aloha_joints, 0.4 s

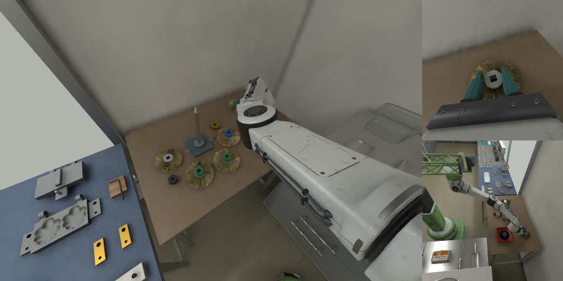R joints 7 67 79 45 -16 -49 111, 1038 -354 32, 81 -9 -57, -11 -99 1, 39. Torso joints 463. Base. Head -31 50. Camera 508 155 530, 55 -33 -77, -52 -86 0
[0.130, 1.171, 1.378, 0.781, -0.275, -0.852, 1.939, 0.41, 0.463, 0.000, 0.000, 0.000, -0.541, 0.872]

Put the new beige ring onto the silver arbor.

[0.136, 1.166, 1.375, 0.766, -0.268, -0.841, 1.936, 0.31, 0.488, 0.000, 0.000, 0.000, -0.542, 0.872]
